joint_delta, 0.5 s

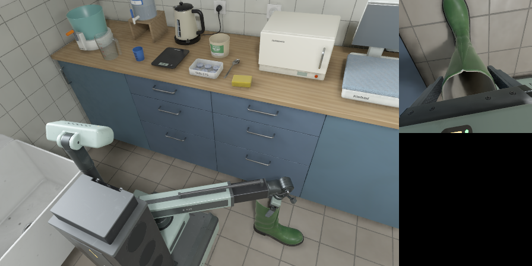R joints 58 158 6 -102 -152, 406 -515 311, -2 23 -97, -100 -9 0, 110. Torso joints 60. Camera -414 -598 1758, 60 36 -71, 42 -90 -10

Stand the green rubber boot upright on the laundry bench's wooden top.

R501503503494500500 T477
